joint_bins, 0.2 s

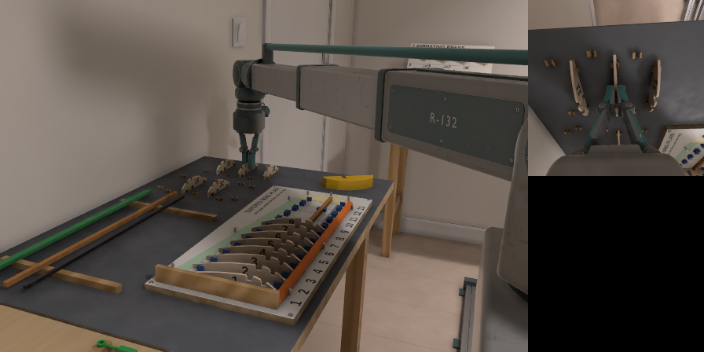R joints 47 87 263 261 0 -87 43, 718 -721 27, 0 0 -100, -100 0 0, 3. Torso joints 659. Camera 171 502 397, 36 -89 -29, -92 -39 2

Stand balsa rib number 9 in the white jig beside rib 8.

128 130 128 128 128 126 128 0 128
